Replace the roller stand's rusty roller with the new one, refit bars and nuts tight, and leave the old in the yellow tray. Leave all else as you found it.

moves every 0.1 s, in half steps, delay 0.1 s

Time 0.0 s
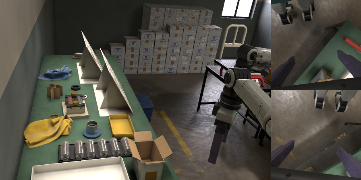C525 R615634501500600500450500414128e684580527 L580634430500600500450500413128e595581357

hold
R500496500 L500496500
R500488500e500488500 L500488500e500488500
R500474500e500472500 L500474500e500472500
R500462500e500462500 L500462500e500460500
R500454500e499458498 L500454500e501458502
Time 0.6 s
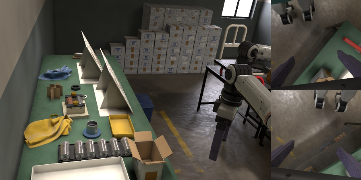C525 R615630501500600500450500414128e684577527 L579630430500600500450500413128e595578358

R500450500e499458498 L500450500e501458502
R500452500e499458498 L500452500e501458502
R500458500e500458500 L500456500e500458500
R500460500e500458500 L500460500e500458500
R500460500e500458500 L500460500e500458500
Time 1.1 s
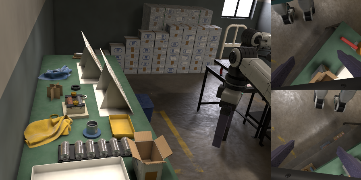C525 R615616501500600500450500414128e684563526 L579616430500600500450500413128e595564358

R500458500e500460500 L500460500e500458500
R500458500e500460500 L500458500e500460500
R500460500e500460500 L500460500e500460500
R500462500e500460500 L500462500e500460500
R500462500e500460500 L500462500e500460500
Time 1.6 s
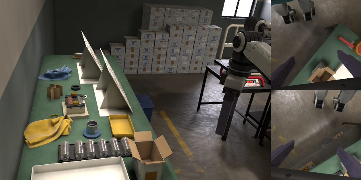C525 R615606501500600500450500414128e684554526 L579606430500600500450500413128e595555358

R500462500e500460500 L500462500e500460500
R500460500e500460500 L500460500e500460500
R500462500e501460502 L500462500e499460498
R500470500e502462504 L500470500e497462497
R500484500e502472504 L500484500e497474497
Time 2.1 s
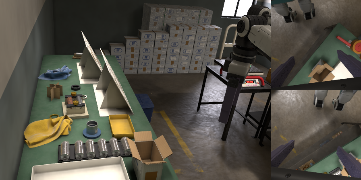C525 R615595501500600500450500414128e684541526 L579595430500600500450500413128e595542358

L500494500
hold
hold
hold
hold
R500498500 B501500499
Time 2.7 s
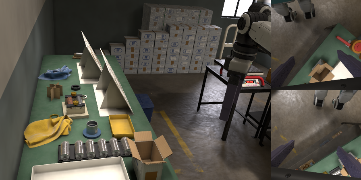C525 R615594501500600500450500414128e684540527 L580594430500600500450500413128e595541357

B505500493
B512500485
B519500475
L497502503 B526499466
B533498458
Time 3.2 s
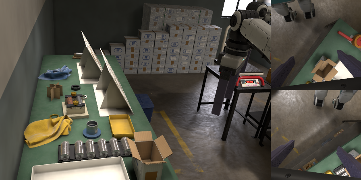C525 R615594510500600500444500417128e686540531 L574594441500600501444500417128e584541368

R502500504 B539498451
L500500504 B544498443
B548498437
B552497432
B556496427
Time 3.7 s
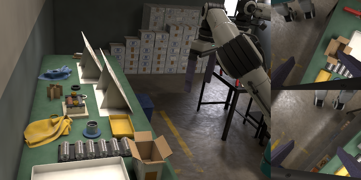C525 R617594539500600500427500432128e691540544 L562594481500600500427500432128e556541408

B559495423
B561495421
B562496419
B562496419
B562495419
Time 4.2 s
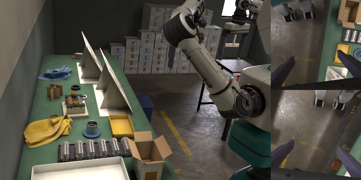C525 R628594572500600500411500454128e699540556 L559594531500600500411500454128e536541456

B561495421
B559496424
B556496428
B552497432
B547497437
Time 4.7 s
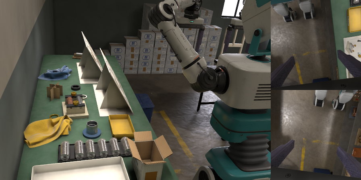C525 R651594606500600500401500484128e715540569 L574594588500600500401500483128e528541530

B543498444
B538498452
B531499459
R498500498 B525499467
L499498496 B518500476
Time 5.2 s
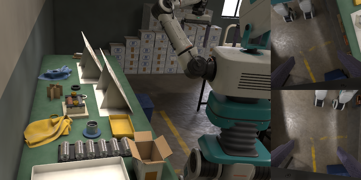C525 R668594620500600500400500500128e724540573 L588594616500600500400500500128e533541563

B511500485
R498498500 L496500498 B505500495
R498498498 B505500505
B512500516
B522501526
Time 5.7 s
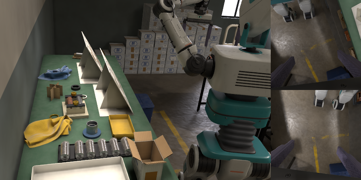C525 R670594624500600500400500503128e726540575 L591594621500600500400500502128e535541573

B531501537
R497502506 L497502504 B539502546
B546502555
B552503563
B557503569
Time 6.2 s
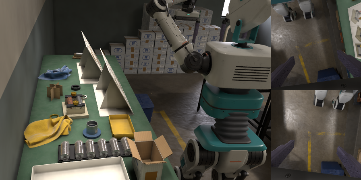C525 R651594649500600500401500486128e716540606 L573594632500600500401500486128e527541575

L497502501 B561504573
B563505577
B564505579
R496500498 B564505579
B563505577
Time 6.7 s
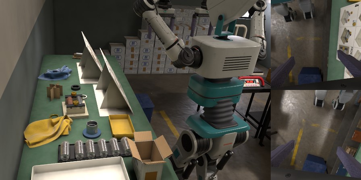C525 R610594682500600500409500458128e685540658 L539594644500600500409500458128e512541576

B561504574
B557503570
B552503564
B546503557
B540502548
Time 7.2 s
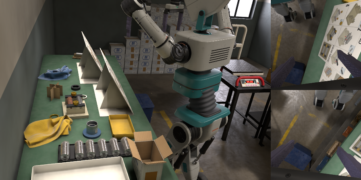C525 R561594702500600500425500434128e635540704 L504594646500600500425500434128e496541572

L502498499 B532501539
B523500528
R504498499 B514500518
R506498501 L504498499
hold
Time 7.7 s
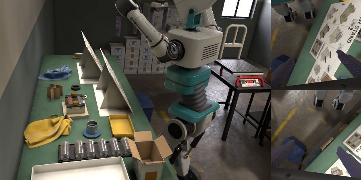C525 R544594705500600500431500427128e617540714 L493594644500600500431500427128e492541570

hold
hold
hold
E502500
E518501
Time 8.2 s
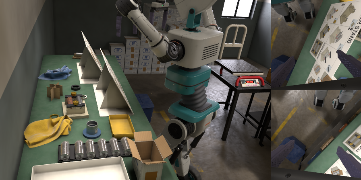C525 R544594705500600500431500428128e618540714 L493594644500600500431500427128e492541570

E546501
E580503
E608503
E624504
E623504
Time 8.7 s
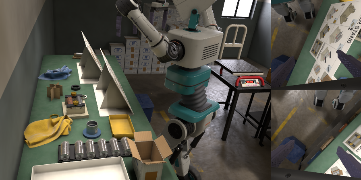C525 R544594705500600500431500428128e618540714 L493594644500600500431500427128e492541570

E606504
E574503
hold
hold
hold
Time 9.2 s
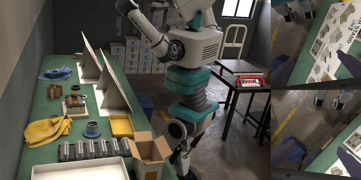C525 R544594705500600500431500428128e618540714 L493594644500600500431500427128e492541570

hold
hold
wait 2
L485506495500496500460
L467514490500494500460
L445524481500488500460
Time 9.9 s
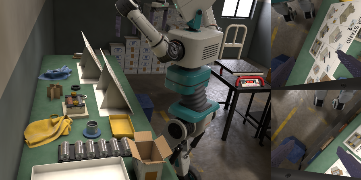C525 R545594705500600500431500428128e618540714 L490595643500600500433500426128e490542569

L427532476500484500500
L416538473500482500460e480526476
L412540473500482500460e484524478
L410538470500482502500
L410538470500480502500
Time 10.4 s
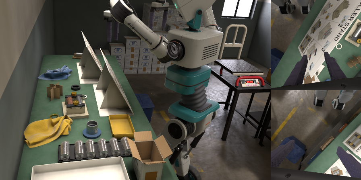C525 R544594705500600500431500428128e618540714 L468605636501600500446501416050e485550563

L410540470500480502500
L412540471500482500500
L412538471500482500500
L410538470500480502500
L412540469500480502500
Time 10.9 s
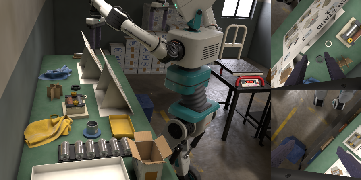C525 R544594705500600500431500428128e618540714 L446615628501600500460501408050e481557562

L417544465500482502500e479540504
L423550456500482502500e479546494
L433556448500482502500
L449560439500482502500
L464562432500484502500e495544454
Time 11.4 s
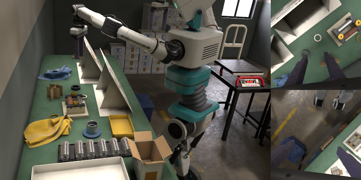C525 R544594705500600500431500428128e618540714 L425630614501600500479500402050e475569560

L479564429500486502500e499546443
L490566425500488502500
L500564425500490500500
L505564423500490500500e515548434
L504562425500490500500
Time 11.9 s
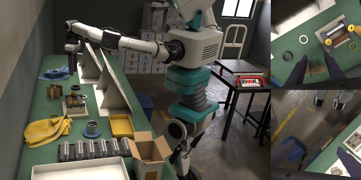C525 R544594705500600500431500428128e618540714 L422648594500600500490500400050e477581543

L503556431500490500500
L502542449500492500500
L503528466
L501512484500498500500
hold
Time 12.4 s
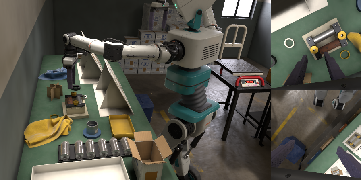C525 R544594705500600500431500428128e618540714 L423658582500600500496500400050e481587534

L500500500
hold
L502502500500500500494
L509514504
L517530507
L515546507
L507554503
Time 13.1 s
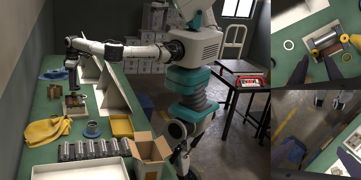C525 R544594705500600500431500428128e618540714 L426664583500600500496500400044e481589533

L502548502
L500536502
L500520500
hold
hold
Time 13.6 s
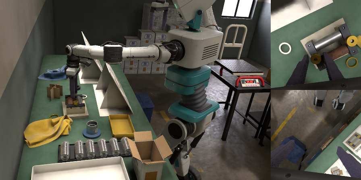C525 R544594705500600500431500428128e618540714 L426672583500600500496500400044e481590534

L500498500500500502460
L500498500500500500460
L500500500500500500460
L500500500500500500469
hold
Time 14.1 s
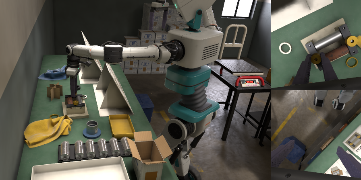C525 R544594705500600500431500428128e618540714 L426672583500600500496500400028e481590534

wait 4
L500500500498452500500
L500500500498404500500
L498500500500386500500
L498500498500384500500
L498500498500384500500
